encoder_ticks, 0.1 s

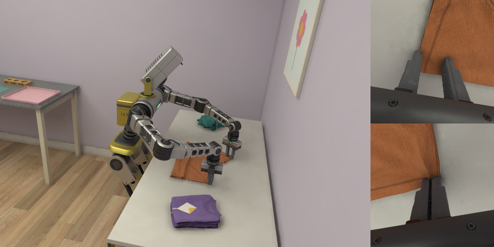R joints 79 50 -91 90 -97 81 -49, 483 -264 795, 0 0 -100, 100 -1 0, 2. L joints 81 3 -91 43 -95 83 -82, 575 48 796, 0 0 -100, -85 53 0, 27. Torso joints 333. Base. Camera 514 -1608 1735, -13 90 -41, 98 18 8
2952,2613,1018,3072,947,2971,1493,2,2973,2082,1018,2535,966,2992,1120,27,333,0,0,2048

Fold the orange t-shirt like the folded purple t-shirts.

2949,2612,1016,3069,946,2969,1492,0,2971,2080,1018,2528,966,2990,1116,27,333,0,0,2048
